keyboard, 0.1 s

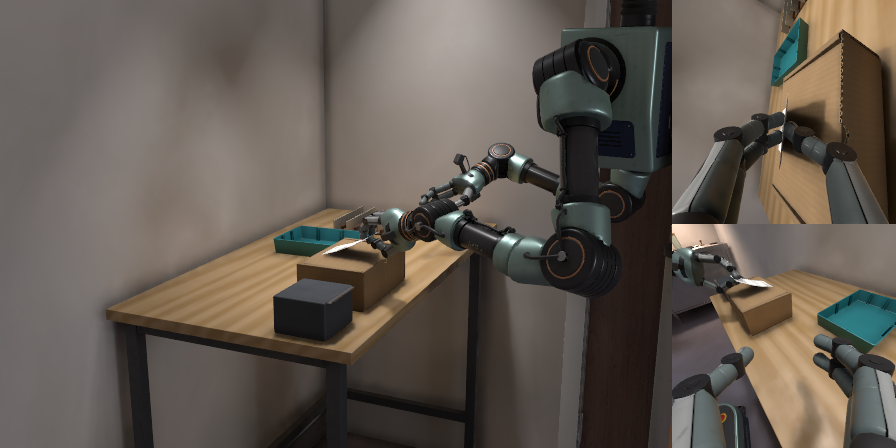R 243 405 1837, -77 41 -49, -51 5 86, 66, tips 0 -42 145, 12 40 146, -12 41 147. L 68 409 1568, -49 34 80, 41 90 -13, 0, tips 0 7 144, 12 -6 146, -12 -7 146. Base. Camera 537, 0 24 97, 100 1 0

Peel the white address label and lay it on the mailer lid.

R> x1 L> f2 k2 l4
